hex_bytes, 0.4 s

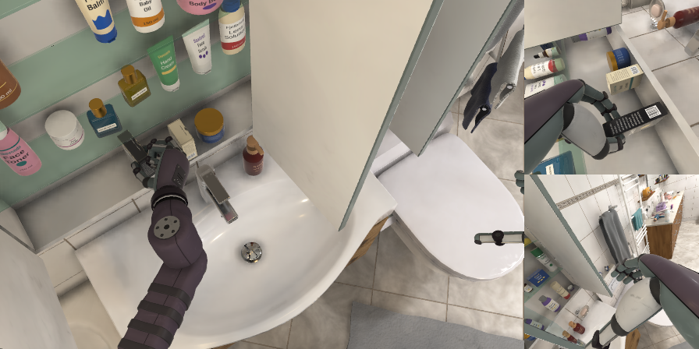R 372 783 294, -65 57 50, 64 7 76, 114, tips 15 -24 137, 21 109 141, 4 109 141, -13 110 136, -28 111 118. L -239 998 481, -73 42 54, -59 0 -80, 22, tips 15 -23 139, 23 -59 140, 6 -61 141, -9 -36 58, -23 -35 52. Camera 1097, 0 91 41, 100 0 0

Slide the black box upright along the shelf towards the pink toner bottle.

800800800800800800000800800800800800800800800800800800800800800800781A5391084F7F380DF03800800800800800800800800800800800800800800800
